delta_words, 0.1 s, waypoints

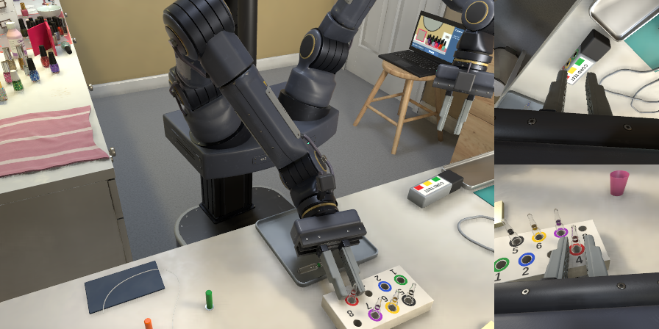R 161 515 411, 25 34 -91, -96 0 -26, 18. L 429 426 759, -17 94 -30, 87 0 -49, 22. Camera 558, 0 57 82, 100 -1 0

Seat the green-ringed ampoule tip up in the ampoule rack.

R left 34 up 31 away 27 tipaway 13 cw 18 tipright 11 open 4 L left 58 down 4 near 58
